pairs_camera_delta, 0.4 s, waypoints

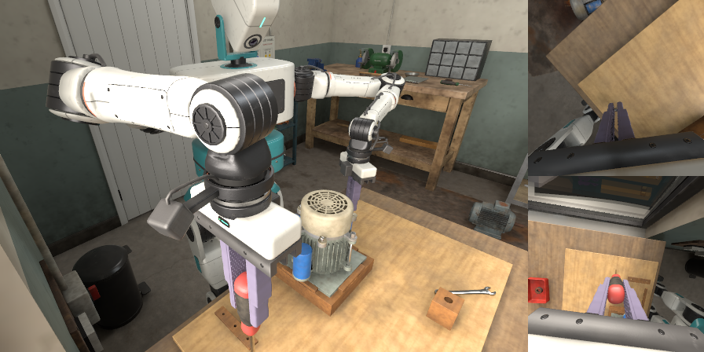R -20 170 388, 2 87 49, -70 -33 63, 28. L 280 96 943, 2 87 49, 26 47 -85, 8. Base. Camera 597, -2 -87 -49

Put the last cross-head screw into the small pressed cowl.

R: position x=+0 y=+0 z=+0 grip=-28 | L: position x=-5 y=-120 z=-76 rotation rx=+0.1 ry=+0.0 rz=+0.1 grip=-8 | base forward=+0 left=+0 turn_left=+0.0
